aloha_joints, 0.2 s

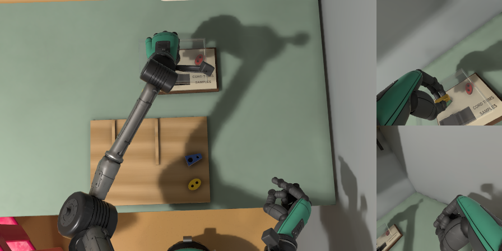R joints 46 -1 -79 96 -3 -60 120, 391 286 201, 9 80 -59, 99 -12 0, 0, tips 21 44 80, 17 48 124, 6 44 74, -10 40 66, -22 39 60. L joints -6 42 32 83 23 -64 35, 371 680 82, 5 -3 -100, -50 -86 0, 7, tips 15 -36 124, 24 -58 125, 7 -58 125, -10 -43 56, -22 -42 51. Torso joints 340. Base. Camera 177 302 1352, 10 16 -98, 85 -53 0
[-0.104, 0.733, 0.560, 1.440, 0.397, -1.124, 0.612, 0.07, 0.015, -0.036, 0.124, 0.024, -0.058, 0.125, 0.007, -0.058, 0.125, -0.010, -0.043, 0.056, -0.022, -0.042, 0.051, 0.796, -0.010, -1.371, 1.673, -0.057, -1.051, 2.094, 0.00, 0.021, 0.044, 0.080, 0.017, 0.048, 0.124, 0.006, 0.044, 0.074, -0.010, 0.040, 0.066, -0.022, 0.039, 0.060, 0.340, 0.000, 0.000, 0.000]

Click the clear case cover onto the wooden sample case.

[-0.109, 0.720, 0.551, 1.466, 0.368, -1.126, 0.637, 0.00, 0.017, -0.054, 0.117, 0.022, -0.050, 0.122, 0.006, -0.049, 0.120, -0.010, -0.043, 0.056, -0.021, -0.041, 0.051, 0.796, -0.009, -1.371, 1.674, -0.057, -1.051, 2.094, 0.00, 0.021, 0.044, 0.080, 0.017, 0.049, 0.124, 0.006, 0.044, 0.074, -0.010, 0.040, 0.066, -0.022, 0.039, 0.061, 0.340, 0.000, 0.000, 0.000]
